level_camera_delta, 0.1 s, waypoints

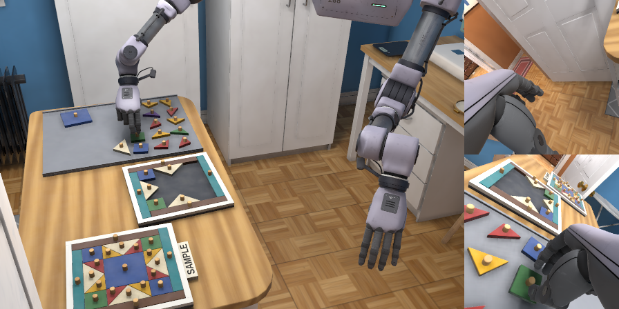R -306 840 1396, 0 100 0, 13 0 -99, 23, tips 15 28 124, 22 66 126, 5 66 125, -11 40 66, -27 38 60. L 328 790 808, 0 100 0, 38 0 92, 96, tips 15 12 123, 26 -105 124, 5 -106 125, -16 -106 122, -40 -102 103. Base. Camera 894, 1 56 83, 100 -1 0

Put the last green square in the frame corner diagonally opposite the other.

R500510500500500500495t500503500i499496500m500497500r500500500l500500500 L500500500 B500501500
